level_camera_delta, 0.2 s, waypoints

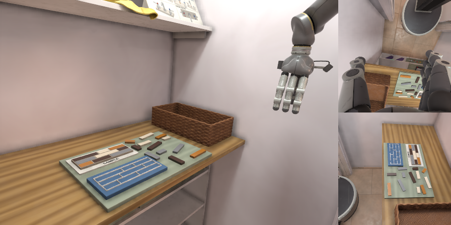R 468 147 780, 0 100 0, -59 0 -81, 152, tips 0 -92 176, 30 90 178, 0 90 178, -30 90 178. Base. Camera 441, 2 27 96, 100 -6 0

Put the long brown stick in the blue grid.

R500500500 B559500500
